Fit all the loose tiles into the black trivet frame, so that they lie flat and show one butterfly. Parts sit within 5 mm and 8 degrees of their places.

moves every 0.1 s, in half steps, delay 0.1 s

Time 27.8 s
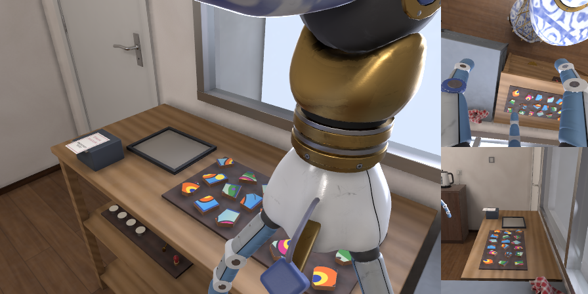C531 R519566295499600500451499587142t500418647i571541647m429541647e446490264

hold
B501503501
B504510505
B509520511
B513530517
B516538521
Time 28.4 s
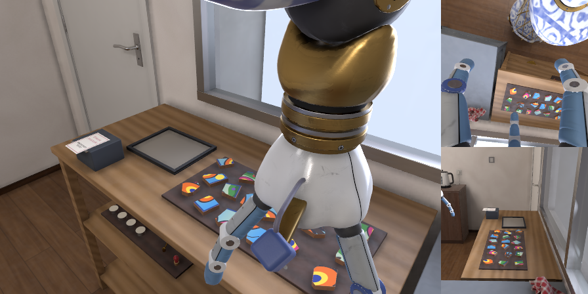C531 R517566306499600501448499586142t500418647i571541647m429541647e445490273

B519546525
B522553529
B523557532
B524561533
B525563534
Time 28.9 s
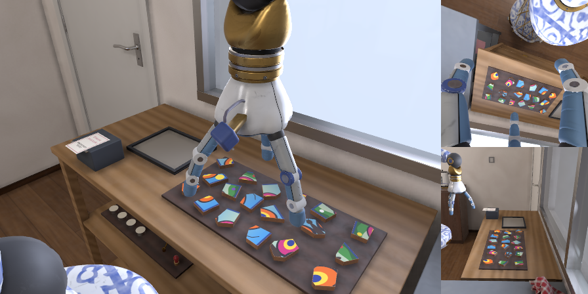C531 R508566340499600500440499580142t500418647i571541647m429541647e440490297

B525562534
B525560533
B523557531
B521552528
B519545525
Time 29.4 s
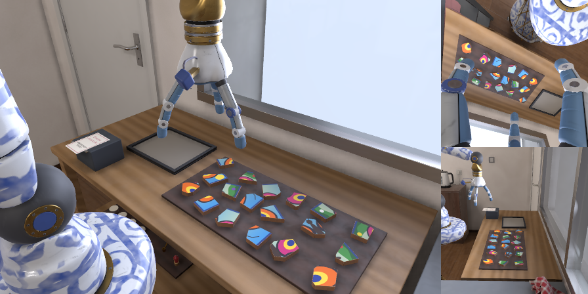C531 R490566386499600500430499571142t500418647i571541647m429541647e427490337

B516538521
B512529516
B508519511
B504509505
hold
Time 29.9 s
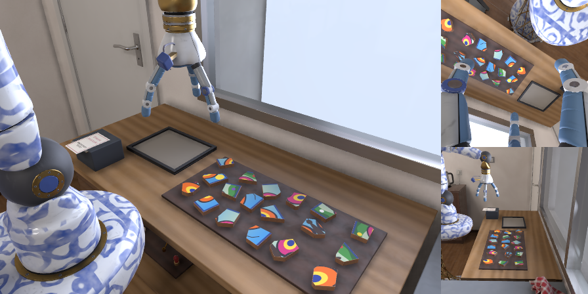C531 R481566404499600500426500568142t500418647i571541647m429541647e422490351

hold
hold
hold
R500504500500504500500
R502510500500512500500t500503500i498499500m502499500
R503526505500530500500t500508500i493496500m507496500
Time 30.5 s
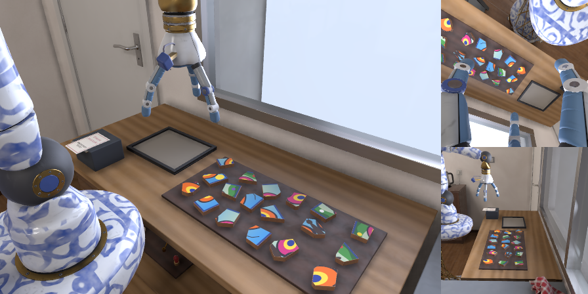C531 R482566403499600500427499569142t500418647i571541647m429541647e422490351

R507546507500552498500t500512500i490494500m510494500
R511564510500572498500t500511500i491495500m509495500
R510574512500586500500t500508500i491495500m509495500
R510582512500592500500t500506500i491495500m509495500
R512584512502596498500t500505500i491495500m509495500
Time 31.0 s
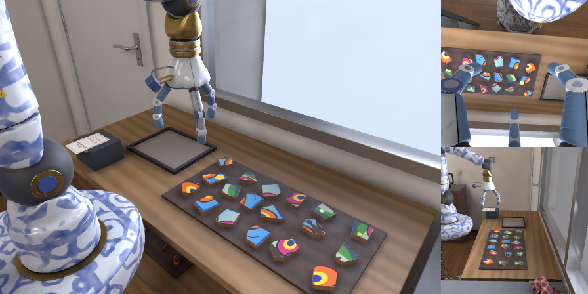C531 R484579406500600500472500596121t500432647i559534647m441534647e426489357

R512582512502596498500t500505500i491495500m509495500
R512582512502596500500t500506500i491495500m509495500
R510582512502596500500t500507500i491494500m509495500
R510582512500596498500t500508500i491494500m510494500
R510582512500592498500t500508500i491494500m509494500
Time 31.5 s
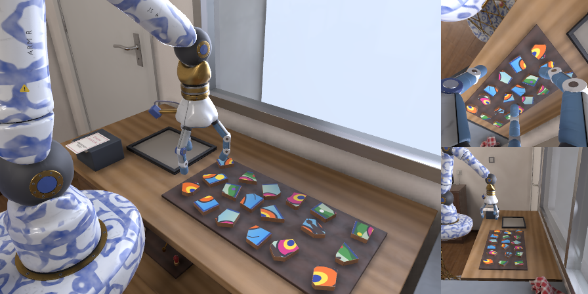C531 R487602409499600500557500582095t500441647i546527647m454527647e437491368

R512580512502586498500t500508500i496498500m504498500
R509568509502570500500t500508500i496498500m504498500
R505552507502550500500t500508500
R504532503500528498500t500502499i494497499m505497499
R502516500500512498500t500511498i483490496m517490496
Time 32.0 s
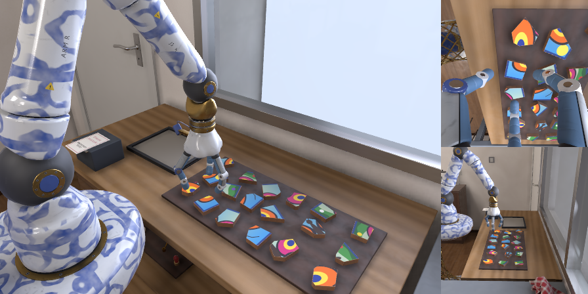C531 R490622412499600500597501526074t500453647i538522647m462522647e449497381

Rt500503500i500500499m500500499
R500502500i504502500m496502500
hold
hold
hold
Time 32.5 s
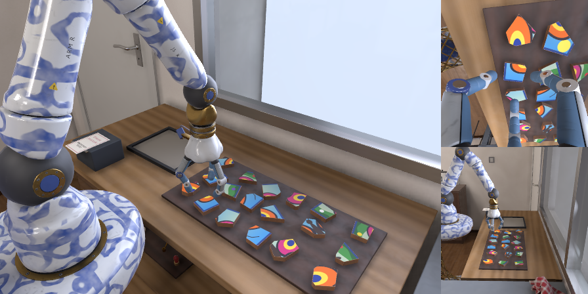C531 R490624412500600500598500520067t500458647i536521646m464521646e450497382

hold
R500506500
R498514500
R498530502500502500500
R500540502
R500534502500502500500
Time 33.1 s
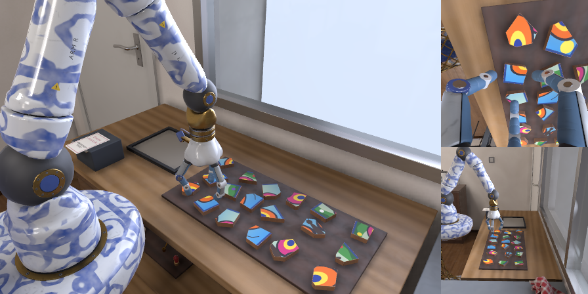C531 R490629412500600500598500520069t500457647i537521646m463521646e453500386

R500520502
R500508500
R500502500
hold
hold
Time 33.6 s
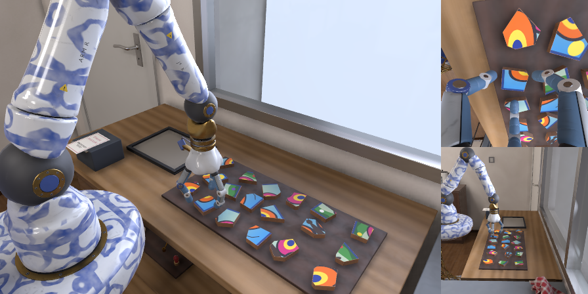C531 R490633412500600500598500519069t500457647i537521646m463521646e455501388

R500500500
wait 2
R500500500
R500504500
R500508500
R500510500
R500510500
R500510500
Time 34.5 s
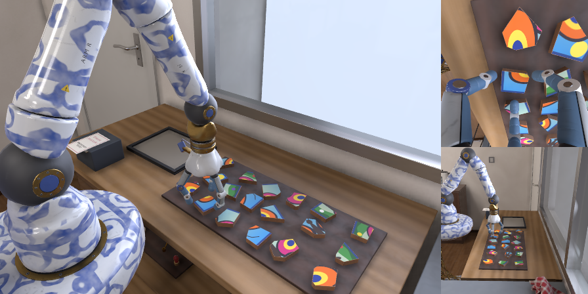C531 R490635412500600500598500519069t500457647i537521646m463521646e456502389

R500510500
R500510500
R500510500
R500508500
R500506500
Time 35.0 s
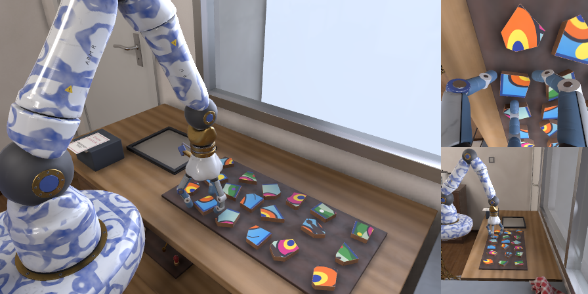C531 R490637413500600500598500519069t500457647i537521646m463521646e458504390

R500504498
R500504498
R500504500
R500504500
R500504500
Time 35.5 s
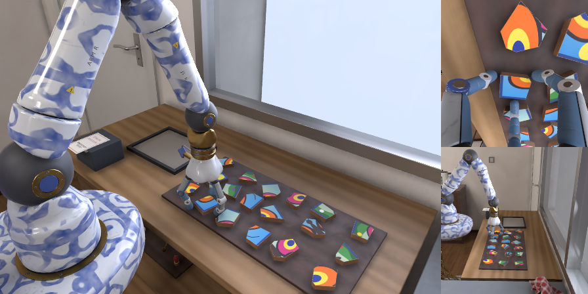C531 R490639412500600500598500519069t500458647i537521646m463521646e459505391

R500500500
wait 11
Rt500500499
hold
R500498500
R500494498500502500500
Rt500505501i495497501m505497501
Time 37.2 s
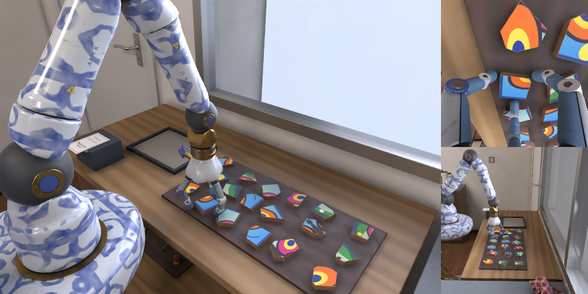C531 R490639412500600500598500519069t500458646i537521646m463521646e459504391

Rt500510501i491495501m509495501
Rt500503500i496498500m504498500
Rt500501500
R500498500t500500499m503498500
Rt500505499i495497499m505497499
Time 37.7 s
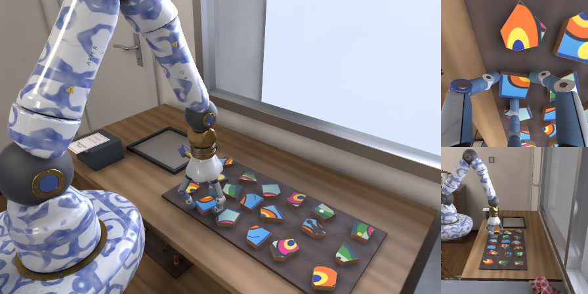C531 R490638412500600500598500518058t500463646i532519647m468518646e458504391

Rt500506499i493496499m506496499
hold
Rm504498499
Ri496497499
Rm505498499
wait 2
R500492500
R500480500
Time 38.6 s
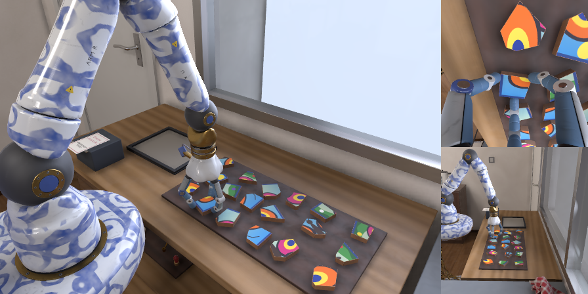C531 R490638412500600500598500518053t500465646i530518646m471516646e458504390

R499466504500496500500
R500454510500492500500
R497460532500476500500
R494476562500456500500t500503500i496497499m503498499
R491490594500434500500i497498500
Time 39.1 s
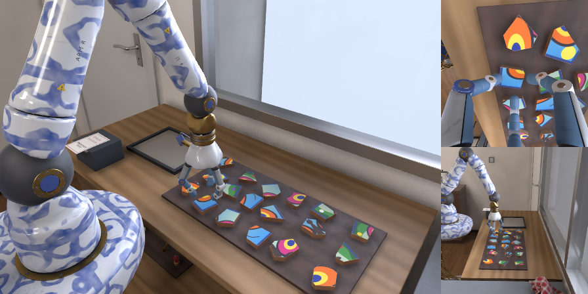C531 R489629417500600500595500531045t500468646i527516646m475515646e453501388

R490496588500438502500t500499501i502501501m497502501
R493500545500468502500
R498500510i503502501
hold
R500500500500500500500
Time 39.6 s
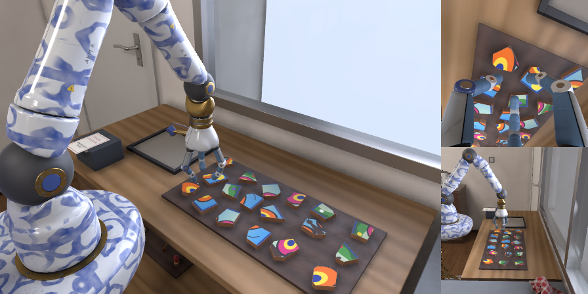C531 R488628431500600499579501561047t500468646i528516646m473516646e454503392

R499500494500504500500
R500500484500512500500t500498500i502501500m498501500
R502502462500528500500t500492500i507504500m493504500
R504504438500542500500
R503504430502548498500
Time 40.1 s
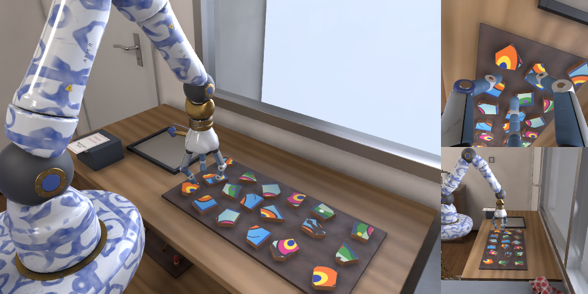C531 R488628425499600499587501549056t500464647i531518647m469518646e453501389

R502504434500546498500
R501504456500532500500
R501502480500516500500
R501500494
hold
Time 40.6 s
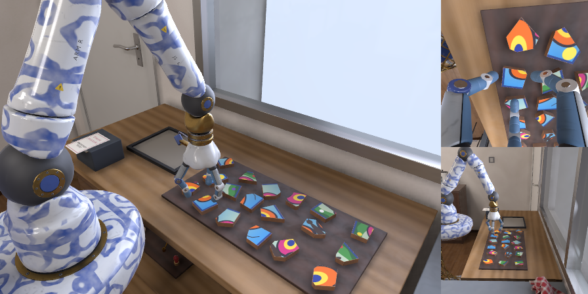C531 R489629413500600501598500521064t500460646i535520647m466520646e452499386

R500500500
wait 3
R498504500
R498510500
R500512500
R500510500500502500500
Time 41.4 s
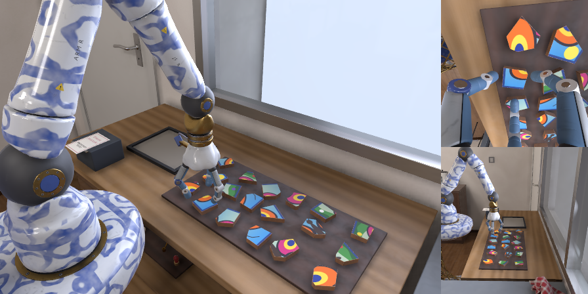C531 R488630413500600500598500521064t500460646i535520647m466520646e453500386

R500508500
R500510500
R500510500
R500510500
R500510500
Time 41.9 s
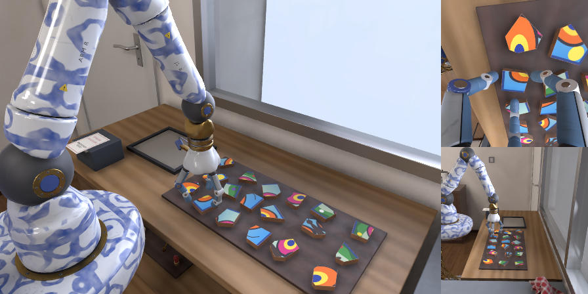C531 R488633413500600500598500520064t500460646i535520647m466520646e455501388

R500510500500502500500
R500510500
R500510500
R500510500
R500510500
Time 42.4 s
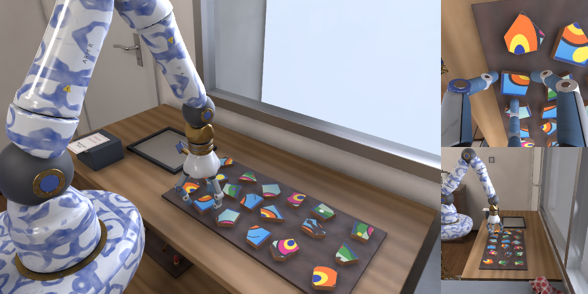C531 R488636413500600500598500520064t500460646i535520647m466520646e457503390

R500510500
R500508500
hold
hold
Rt500501500i499499500m501499500
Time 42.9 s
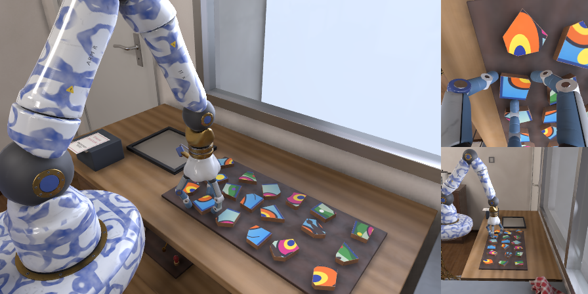C531 R488638413500600500598500520064t500460646i535520647m466520646e458504391

Rt500505500i496498500m504497500
hold
Rt500505500i496498500m504498500
Rt500504500i496497500m504498500
Rt500503499i496498499m504498499
Rt500503499i495497499m505497499
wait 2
R500486500m504498499
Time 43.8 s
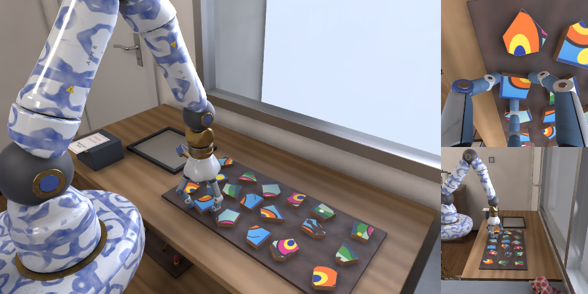C531 R488638413500600500598500520054t500465646i531518647m470517647e458504391

R500472500
R499458504500494500500
R500454516500488500500
R497464544500470500500
R495480574500448500500
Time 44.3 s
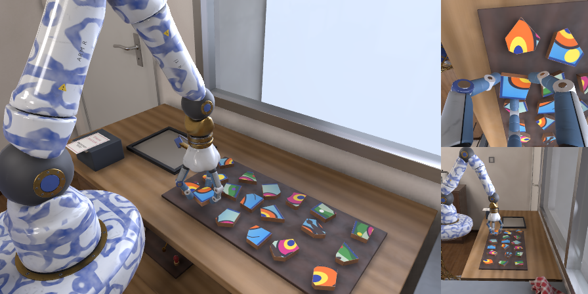C531 R488630415500600500597500524054t500465646i531518647m470517647e453500387

R492494604500428500500
R489498624500414500500
R488500632500406500500
R487500636500404500500
R487500636502404500500
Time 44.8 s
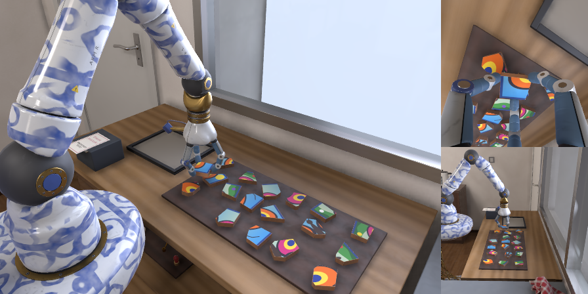C531 R486628442500600499560500580054t500465646i531518647m470517647e455506397

R487502634502404500500
R490508630502408500500
R491516622502414500500
R491526596504430501500
R494530568504450499500
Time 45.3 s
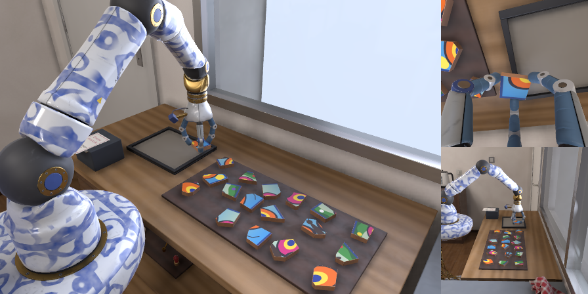C531 R483629477500600499478501598054t500465646i531518647m470517647e462523413

R496526538502472498500
R500520514
R502510502502498500500
R500504500
hold
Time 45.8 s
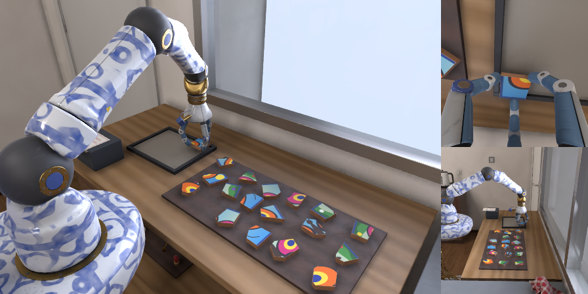C531 R482635487500600500455500589054t500465646i531518647m470517647e464533419

hold
hold
hold
R504502501500502500500
R506504501500504500500
R504506501
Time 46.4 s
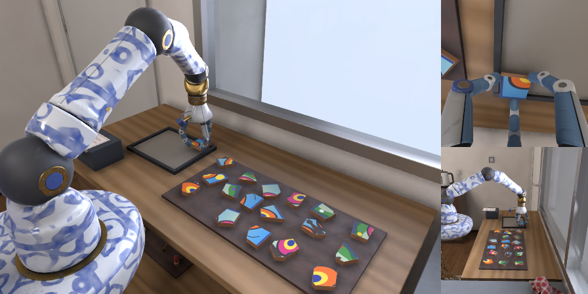C531 R482636487500600500456500590054t500465646i531518647m470517647e464533420

R502506500
hold
R502502500
hold
R500500500t500502500i497498499m502498500
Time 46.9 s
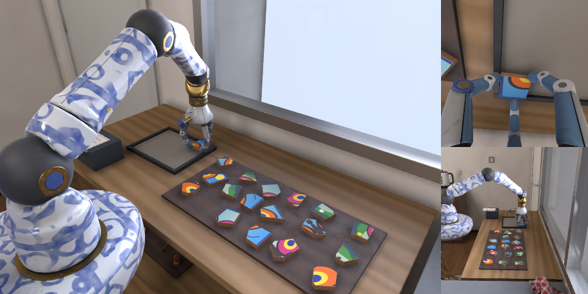C531 R483637487500600500456500590054t500465646i531517647m470517646e464534420

Rt500501500i499499500m501499500
Rt500499500i500501500m499500500
Rt500499500i501501500m499501500
Rt500498500i502501500m498501500
Rt500498500
Rt500498500m498502500
Rt500498500
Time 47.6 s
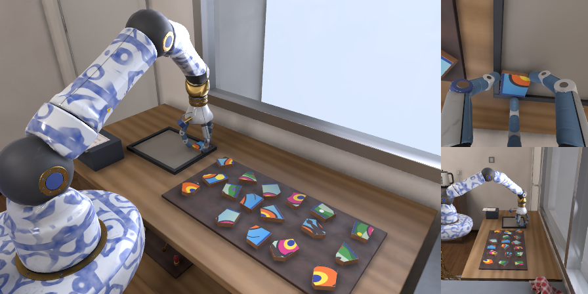C531 R483637487500600500456500590059t500462646i533519647m468519646e464534420

Rm498502500
Rm498501500
Rt500499500
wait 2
R500488500
R500478498i499500499
R503468494500502500500t500504499i494497498m504498499
R506464485500508500500t500501500i499500500m501499500
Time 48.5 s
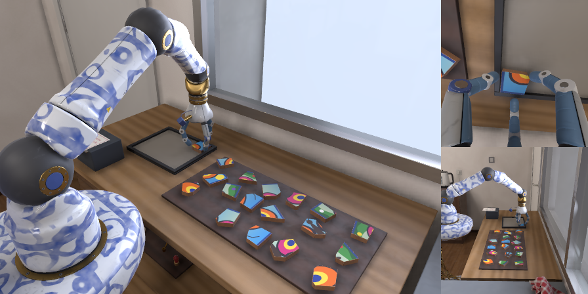C531 R483634487500600500456500590060t500461646i533518646m467519646e464532419

R518470464500520500500t500503500i497498500m503498500
R530482440500534500500t500499501i502501501m499501501
R541492415500546502500
R550498399500556502500
R553500391498560500500
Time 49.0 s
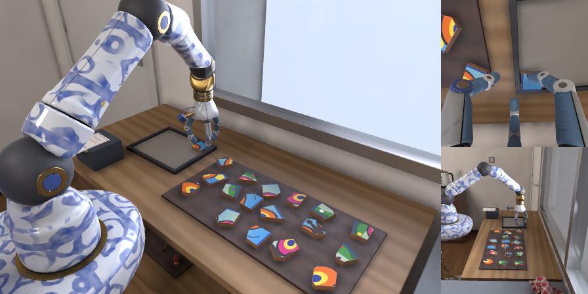C531 R490629472500600501484499599057t500463647i531518647m468519647e466520408

R554498389498560500500i501501500
R556498387498560500500
R556500387498562502500
R554500387500562502500
R554500389500560500500
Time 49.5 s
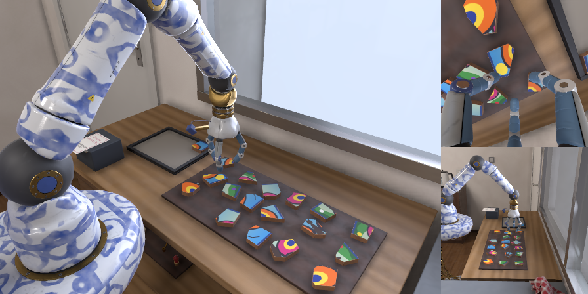C531 R505629442500600500541500591059t500463647i532519647m468519647e468511394

R553502393498558500500
R550508399498556500500
R541514419498544500500
R527516442498532500500
R515514470500518500500
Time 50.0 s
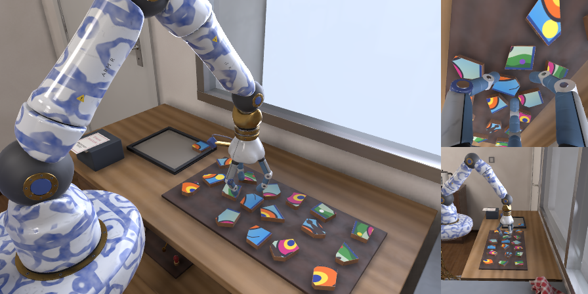C531 R517630418500600501577500564059t500463647i532519647m468519647e470509387

R506510489
R501506496
R500502500498500500500
hold
R500500500
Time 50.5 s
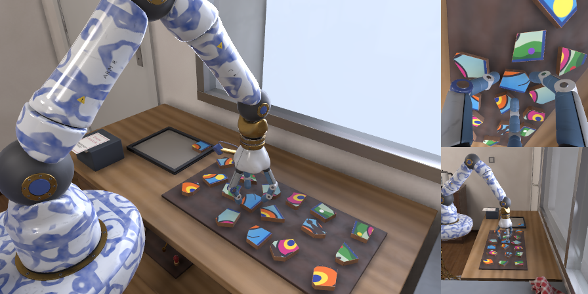C531 R519633414500600500582500557059t500463647i532519647m468519647e472510386

hold
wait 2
R500502500
R500506500
R500510500
R500512500
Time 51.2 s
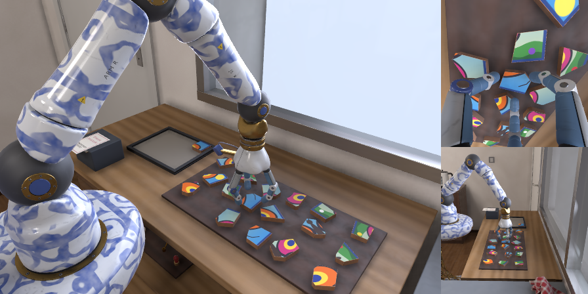C531 R519634414500600500582500557059t500463647i532519647m468519647e472511387

R500512500
R500510500
R500510500t500506500i496497500m504497500
R500510500
R500508500t500506500i496497500m504497500
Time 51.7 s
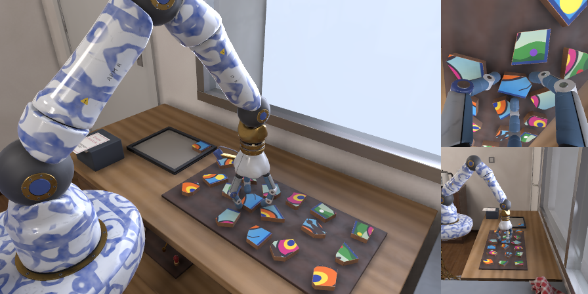C531 R519637414500600500582500557052t500467647i530517647m470517647e474513388

R500504500t500501500i499500500m501499500
Rt500504499i495497499m505497499
hold
Rt500505498i494497498m506497498
hold
Rt500504499
R500492500
R500480500i495497499m505498499
R500468502500498500500
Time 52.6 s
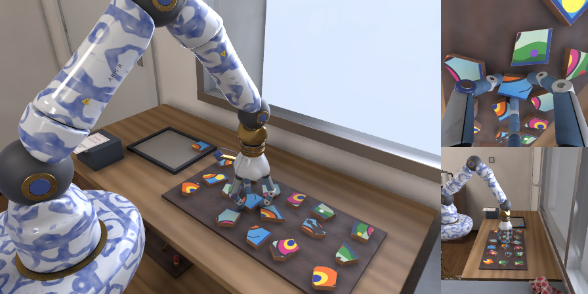C531 R519637414500600500582500557048t500469647i528516646m472516646e474512387

R495458507500496500500
R486458528500486500500
R469472554500470500500
R455486584500454500500
R443496607500442500500
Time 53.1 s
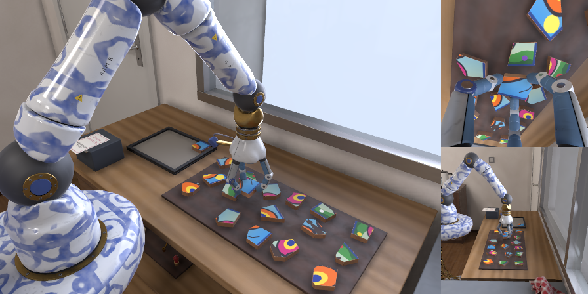C531 R514628422500600500572500570048t500469647i529516647m472516647e468509389

R435500619500434500500
R432500625500432500500
R430500627502430500500
R430500625502430500500
R430500625502430500500
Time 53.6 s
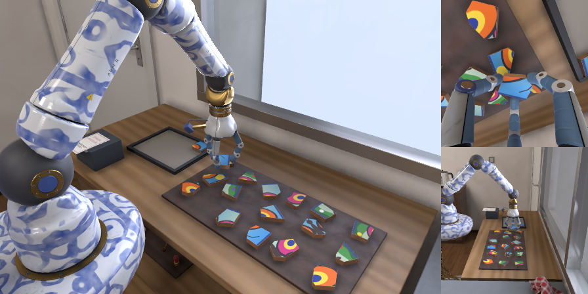C531 R496628455500600500517500599048t500469647i529516647m472516647e464515403

R430500625502432500500
R432502623500432500500
R435508619500434500500
R444514603502444500500
R458520576504458501500
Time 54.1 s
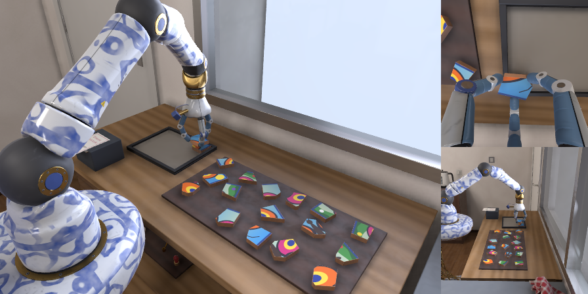C531 R478629487500600499455501589048t500469647i529516647m472516647e461531420

R475520547502474500500
R488518522502488500500
R495512507502496500500
hold
R500500500
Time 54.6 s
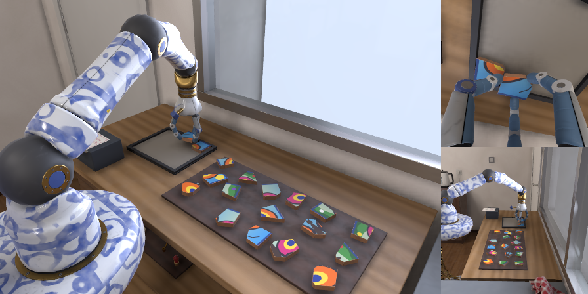C531 R473634496499600499440500580048t500469647i529516647m472516647e460537424

hold
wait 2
R500500500
R500502500500502500500
R500506502500504500500
R500508502
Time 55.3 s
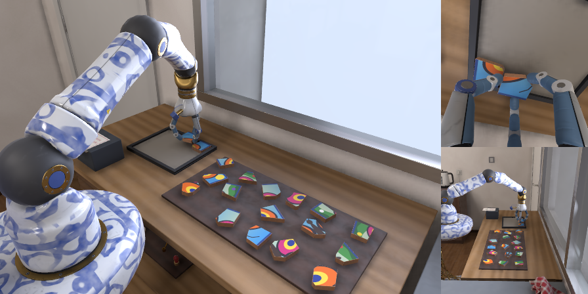C531 R473634497499600500442500581048t500469647i529516647m472516647e460538425

R502508500
R503504496
R503502496500498498500
hold
Rt500502499i497498499m503499499
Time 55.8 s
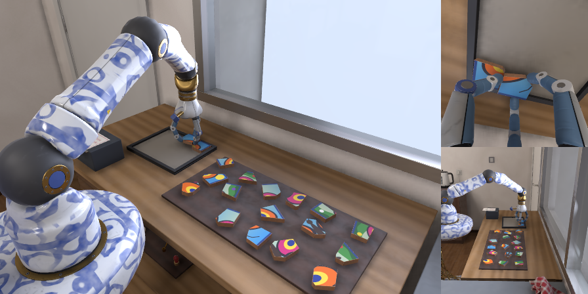C531 R474636496500600500441500581048t500469647i529516647m472516647e460538425

Rt500501500i499500500m501500500
Rt500499500i501501500m499501500
Rt500498500i502501500m498501500
Rt500497500i502501500m498501500
Rt500496500m498501500
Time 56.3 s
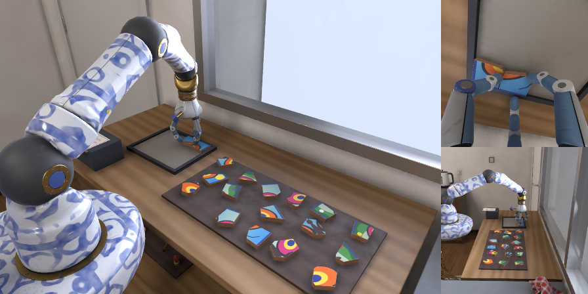C531 R474636496500600500441500581051t500468647i530517647m471517647e460538425

hold
hold
hold
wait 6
R500490500
R500480500t500503500i497498500m503498500
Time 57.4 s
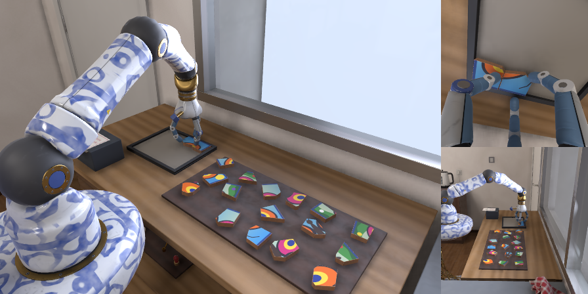C531 R474635496500600500441500581056t500464647i531518647m469518647e460538425

R503472496500506500500t500503499i496498499m504498499
R507470491500514502500t500504499i494497499m506497499
R517476480500532502500t500501500i498499500m502499500
R528486466500554500500t500503500i496498499m504498499
R540494452500578500500t500500501i502501501m498501501
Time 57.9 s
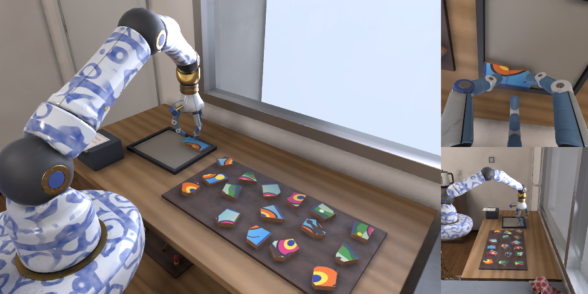C531 R477629492500600500462500593046t500468646i527515646m474516646e460532421

R550498441500594500500
R553500435500602500500
R553500435500604502500t500499500
R553498435498604502500
R553500435498602500500
